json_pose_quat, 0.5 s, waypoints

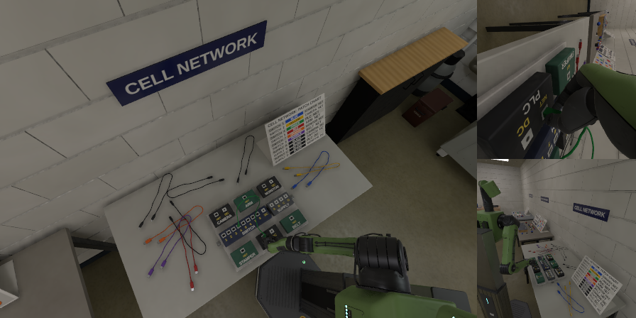R 306 -244 914, 53 -55 -64, 66 75 -11, 1, tips 20 39 124, 15 63 126, 7 45 62, -10 44 55. Base. Camera 452 -96 2116, 4 -42 -91, -99 -14 2
{"arm": {"position": [0.306, -0.244, 0.914], "rotation": [0.377, 0.298, 0.856, -0.193], "gripper": 0.001, "thumb": [0.020, 0.039, 0.124], "index": [0.015, 0.063, 0.126], "middle": [0.007, 0.045, 0.062], "ring": [-0.010, 0.044, 0.055]}, "base": [0.000, 0.000, 0.000]}

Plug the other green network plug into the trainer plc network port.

{"arm": {"rotation": [0.376, 0.298, 0.857, -0.188], "gripper": 0.007, "thumb": [0.020, 0.034, 0.124], "index": [0.015, 0.068, 0.126], "ring": [-0.010, 0.043, 0.056]}}
